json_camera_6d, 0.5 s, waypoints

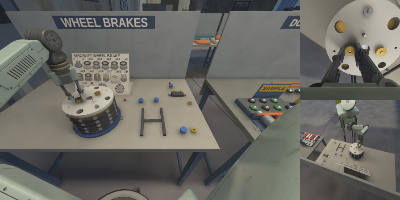R -351 -12 517, 0 76 65, 75 -42 50, 27. Base. Head -34 40. Camera 507, 0 -77 -64
{"arm": {"position": [-0.351, -0.012, 0.517], "rotation": [-0.656, -0.488, 0.576, 0.755, -0.423, 0.501], "gripper": 0.027}, "base": [0.000, 0.000, 0.000], "head": [-0.599, 0.699]}

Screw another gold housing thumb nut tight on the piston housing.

{"arm": {"position": [-0.351, -0.011, 0.519], "rotation": [0.318, -0.612, 0.724, 0.948, 0.204, -0.245], "gripper": 0.021}, "base": [0.000, 0.000, 0.000], "head": [-0.598, 0.699]}
